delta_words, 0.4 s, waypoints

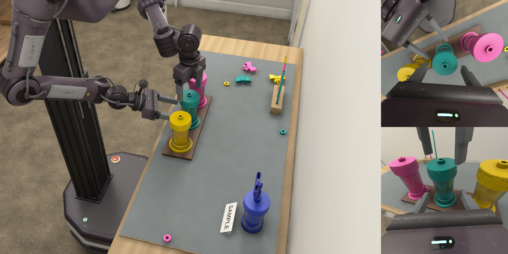R -48 933 1017, 93 36 9, 10 0 -99, 78. L 2 849 1021, 0 100 0, 66 0 75, 85. Base. Camera 1823, 0 71 71, 100 -1 0

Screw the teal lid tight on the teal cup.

R right 45 down 17 away 4 tipaway 0 close 31 L down 50 away 1 tipaway 0 close 25 B500500500
